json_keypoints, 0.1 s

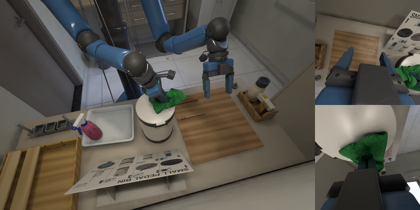R 523 265 1058, 1 42 -91, -100 1 0, 10. L 562 474 1112, 57 7 -82, 11 -99 0, 80. Base. Camera 891 221 1560, -56 2 -83, 10 99 -5
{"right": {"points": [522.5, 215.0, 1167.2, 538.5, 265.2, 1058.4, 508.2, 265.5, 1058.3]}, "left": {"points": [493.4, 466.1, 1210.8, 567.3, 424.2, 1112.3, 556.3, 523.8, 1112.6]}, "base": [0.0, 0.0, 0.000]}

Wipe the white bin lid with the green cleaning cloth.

{"right": {"points": [513.8, 219.7, 1163.7, 526.9, 270.1, 1054.9, 501.8, 270.5, 1054.9]}, "left": {"points": [494.1, 466.2, 1210.4, 567.9, 424.2, 1111.9, 557.0, 523.8, 1112.2]}, "base": [0.0, 0.2, 0.000]}
